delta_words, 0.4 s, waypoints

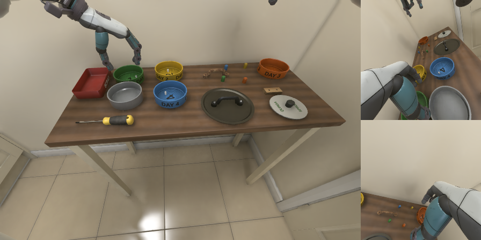R 255 72 530, 0 100 0, 28 0 96, 56, tips 22 5 153, 21 110 154, 9 55 93. L -210 265 505, 0 100 1, -88 0 -47, 75, tips 21 -10 153, 30 -107 154, 6 -105 154. Base. Camera 396, 0 76 65, 100 0 0

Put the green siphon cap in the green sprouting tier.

R right 0 open 1t500499500i500500500m500500499 L left 7 down 19 away 25 ccw 5 open 28t500516500i500485500m500483500 B500500500
